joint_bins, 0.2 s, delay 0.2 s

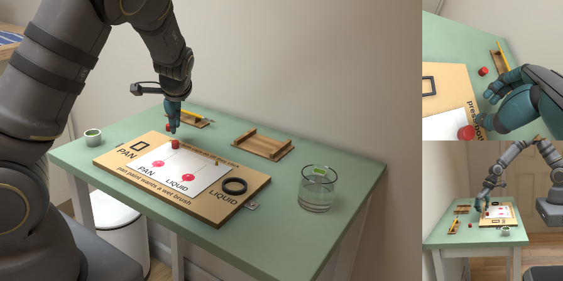R joints 31 29 48 112 -11 16 -20, 505 142 861, -2 1 -100, 80 60 -1, 22, tips 12 22 104, 20 56 105, 6 57 105. Torso joints 479. Base. Camera -77 -404 1248, 71 53 -47, 60 -80 1

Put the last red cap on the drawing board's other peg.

72 141 78 106 112 133 185 70 128 128 128 128 128 128 128 128 128 128 128 128 128
